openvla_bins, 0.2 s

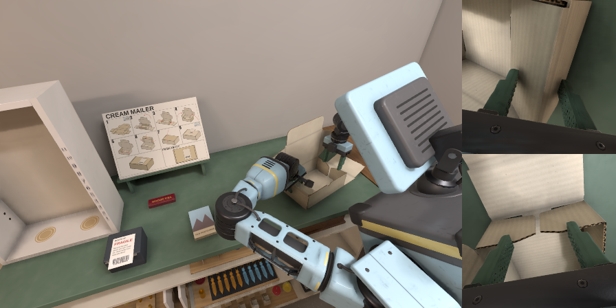R 466 42 1029, 1 84 54, 53 45 -72, 68. L 276 136 960, 38 48 79, -76 65 -3, 50. Base. Camera 753, -8 -81 -58

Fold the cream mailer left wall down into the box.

128 128 128 128 128 128 158 127 133 131 125 110 147 97 128 128 128
